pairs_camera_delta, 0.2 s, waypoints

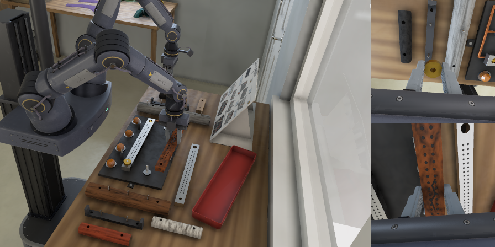R -48 64 1303, -5 82 57, 96 19 -19, 33. L -77 -219 1574, -10 81 58, -21 55 -80, 27. Base. Camera 910, 9 -81 -58

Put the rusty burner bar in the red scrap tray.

R: position x=+137 y=+85 z=-62 rotation rx=-3.4 ry=+9.7 rz=-1.6 grip=-33 | L: position x=-1 y=+0 z=+1 grip=-27 | base forward=+1 left=+0 turn_left=+0.0
